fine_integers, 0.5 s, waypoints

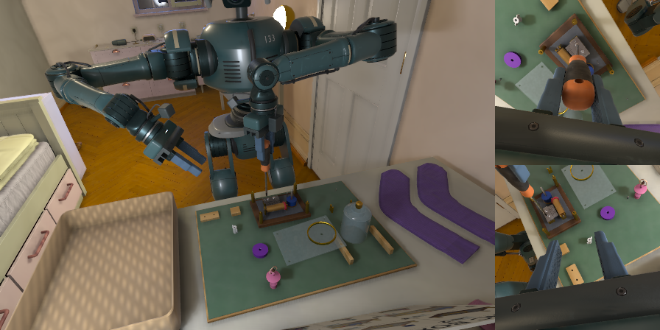R 411 -214 231, 22 69 -69, 95 -31 0, 41. L 375 -34 210, -2 1 -100, -62 79 1, 30. Base. Camera 993 -201 590, -82 15 -55, 23 97 -7
41123,-21416,23055,-20449,-14918,-8697,4130,37519,-3362,21015,10250,-29552,-172,3006,0,0,0

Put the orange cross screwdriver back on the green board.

41123,-21416,23055,-20251,-15348,-8785,4130,37523,-3355,21082,22890,-21273,9,0,17,-1,0
